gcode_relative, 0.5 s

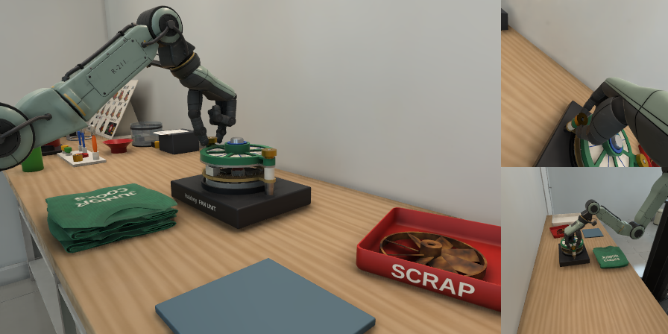R 667 -76 136, 0 0 -100, 98 -18 0, 12, tips 16 34 148, 22 77 150, 9 54 84, -14 50 74. Base. Camera 81 -676 269, 75 62 -24, 63 -77 -2

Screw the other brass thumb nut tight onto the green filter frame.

G91 G1 X0.0 Y0.0 Z0.0 A0.0 B0.0 C0.0 S18.9
M100 (thumb) -12.4 -12.6 2.2
M100 (index) 6.6 12.9 2.7
M100 (ring) 0.0 0.0 0.9
